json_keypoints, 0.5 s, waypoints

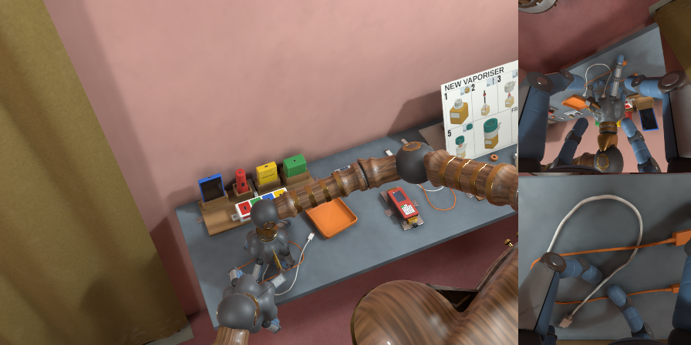R 606 188 0, 0 0 -100, 83 56 0, 20, tips 0 -20 163, 146 0 158, 0 20 163, -146 0 158. L 443 314 212, 38 -33 -86, 0 93 -36, 90, tips 0 55 179, 55 0 179, 0 -55 179, -55 0 179. Base. Camera -44 514 1425, 54 -27 -80, -51 -86 -6
{"right": {"points": [606.3, 188.6, 120.2, 590.1, 177.1, 0.2, 622.8, 199.4, 0.2], "thumb": [0.0, -19.7, 162.7], "index": [145.9, 0.0, 157.6], "middle": [0.0, 19.5, 162.6], "ring": [-145.9, 0.0, 157.6]}, "left": {"points": [397.1, 353.1, 315.4, 442.4, 364.9, 192.0, 442.8, 262.2, 231.3], "thumb": [0.0, 54.9, 179.0], "index": [54.7, 0.0, 178.7], "middle": [0.0, -54.6, 178.9], "ring": [-54.5, 0.0, 178.8]}, "base": [0.0, 0.0, 0.000]}

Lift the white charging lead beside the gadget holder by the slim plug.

{"right": {"points": [606.6, 187.5, 119.8, 594.9, 180.2, -0.3, 618.0, 195.6, -0.2], "thumb": [0.0, -12.9, 162.6], "index": [146.2, 0.0, 157.4], "middle": [0.0, 13.3, 162.7], "ring": [-146.2, 0.0, 157.3]}, "left": {"points": [396.9, 353.0, 315.6, 442.2, 364.9, 192.2, 442.7, 262.2, 231.5], "thumb": [0.0, 54.8, 179.0], "index": [54.4, 0.0, 179.2], "middle": [0.0, -54.7, 179.2], "ring": [-54.6, 0.0, 179.2]}, "base": [0.4, -0.7, 0.000]}
